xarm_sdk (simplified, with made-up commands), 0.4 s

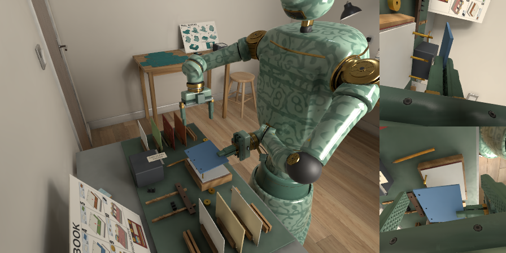R 442 -112 205, 2 17 -98, -100 0 -2, 110. L 422 42 123, 99 0 -13, 13 0 99, 3. Base. Camera 799 627 699, -33 -77 -54, -91 41 -2
right.set_servo_cartesian([441.9, -112.4, 205.0, -178.9, 10.0, -89.6])
right.set_gripper_position(848)
left.set_servo_cartesian([422.1, 42.2, 123.4, 97.7, -0.2, 90.2])
left.set_gripper_position(23)
base.move(0.0, 0.0, 0.0)

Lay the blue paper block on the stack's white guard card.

right.set_servo_cartesian([440.5, -111.5, 205.5, -179.9, 10.0, -89.8])
left.set_servo_cartesian([408.3, 28.7, 106.3, 92.1, -0.2, 90.2])
left.set_gripper_position(0)
base.move(0.0, 0.1, 0.0)
